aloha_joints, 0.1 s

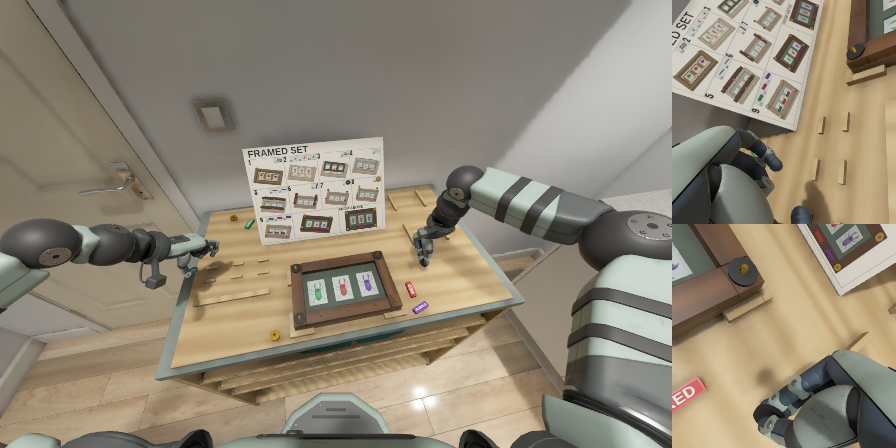R joints 110 39 64 86 73 -15 -61, 491 -250 912, -52 -14 -84, 80 27 -54, 0, tips 12 31 104, 20 41 105, 5 42 105, -8 36 47. L joints 152 81 36 119 56 -6 -81, 441 327 972, -1 0 -100, -86 50 1, 24, tips 14 -14 91, 14 -64 91, 5 -37 62, -9 -34 55. Torso joints 717. Base. Head 0 47. Camera 135 1 1449, 68 0 -73, 0 -100 0
[2.652, 1.414, 0.620, 2.085, 0.970, -0.105, -1.410, 0.29, 0.014, -0.014, 0.091, 0.014, -0.064, 0.091, 0.005, -0.037, 0.062, -0.009, -0.034, 0.055, 1.915, 0.683, 1.118, 1.501, 1.274, -0.267, -1.071, 0.00, 0.012, 0.031, 0.104, 0.020, 0.041, 0.105, 0.005, 0.042, 0.105, -0.008, 0.036, 0.047, 0.717, 0.000, 0.000, 0.000, 0.000, 0.822]

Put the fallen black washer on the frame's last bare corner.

[2.656, 1.414, 0.622, 2.088, 0.974, -0.106, -1.406, 0.29, 0.014, -0.014, 0.091, 0.014, -0.064, 0.091, 0.005, -0.037, 0.062, -0.009, -0.034, 0.055, 1.892, 0.513, 0.998, 1.347, 1.241, -0.368, -1.043, 0.00, 0.013, 0.044, 0.099, 0.020, 0.040, 0.104, 0.004, 0.036, 0.101, -0.008, 0.035, 0.047, 0.716, 0.000, 0.000, 0.000, 0.000, 0.822]
